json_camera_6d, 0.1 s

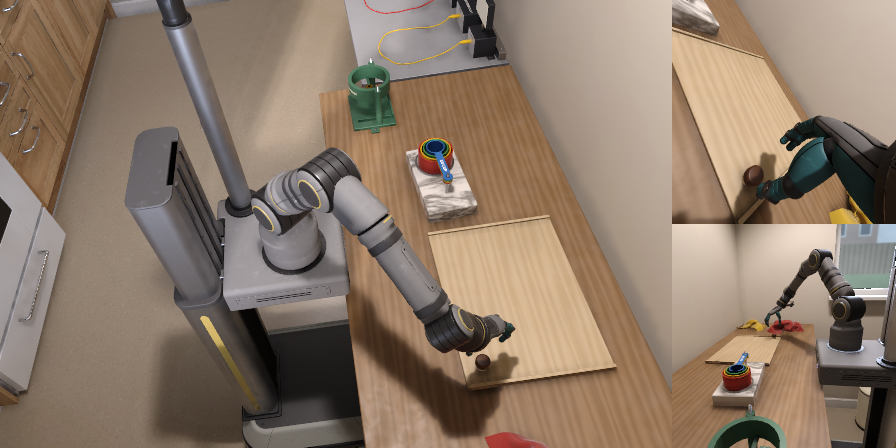R 289 231 1094, 10 61 79, 88 -42 22, 57, tips 13 4 104, 18 74 105, 4 74 105. Base. Camera 1131, -10 -61 -78
{"arm": {"position": [0.289, 0.231, 1.094], "rotation": [-0.466, -0.671, 0.577, 0.879, -0.423, 0.219], "gripper": 0.057, "thumb": [0.013, 0.004, 0.104], "index": [0.018, 0.074, 0.105], "middle": [0.004, 0.074, 0.105]}, "base": [0.000, 0.000, 0.000]}

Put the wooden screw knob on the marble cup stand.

{"arm": {"position": [0.294, 0.260, 1.118], "rotation": [-0.426, -0.684, 0.592, 0.899, -0.394, 0.192], "gripper": 0.058, "thumb": [0.013, 0.003, 0.104], "index": [0.018, 0.075, 0.105], "middle": [0.004, 0.074, 0.105]}, "base": [0.000, 0.000, 0.000]}
